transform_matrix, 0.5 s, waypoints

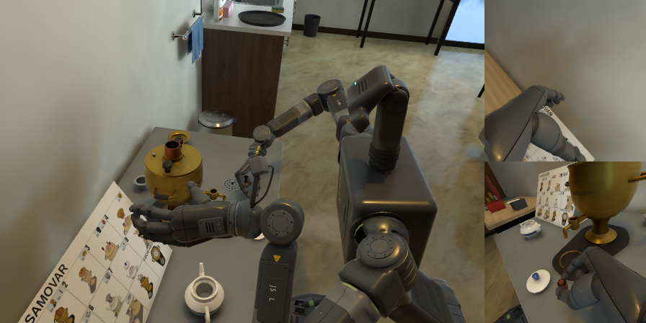R 348 -234 80, -38 65 -67, 86 50 0, 5, tips 15 33 124, 15 62 125, 6 45 65, -10 42 57, -22 41 52. L 491 242 465, 73 -64 -24, -66 -75 -1, 96, tips 15 12 123, 21 -106 124, 4 -106 125, -13 -107 122, -28 -104 102. Base. Camera 317 711 921, 6 -80 -60, -99 -12 6
right matrix: -0.334 0.864 -0.376 0.348 0.575 0.503 0.645 -0.234 0.747 -0.001 -0.665 0.080; gripper: 0.005; thumb: 0.015 0.033 0.124; index: 0.015 0.062 0.125; middle: 0.006 0.045 0.065; ring: -0.010 0.042 0.057; little: -0.022 0.041 0.052
left matrix: 0.175 -0.657 0.734 0.491 -0.161 -0.754 -0.637 0.242 0.971 -0.006 -0.238 0.465; gripper: 0.096; thumb: 0.015 0.012 0.123; index: 0.021 -0.106 0.124; middle: 0.004 -0.106 0.125; ring: -0.013 -0.107 0.122; little: -0.028 -0.104 0.102
base: 0.000 0.000 0.000

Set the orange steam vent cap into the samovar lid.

right matrix: -0.115 0.985 -0.129 0.478 0.657 0.173 0.734 -0.247 0.745 0.000 -0.667 0.240; gripper: 0.000; thumb: 0.016 0.040 0.122; index: 0.016 0.055 0.123; middle: 0.006 0.044 0.065; ring: -0.011 0.042 0.057; little: -0.021 0.041 0.053
left matrix: 0.175 -0.657 0.734 0.491 -0.159 -0.754 -0.637 0.242 0.972 -0.005 -0.237 0.465
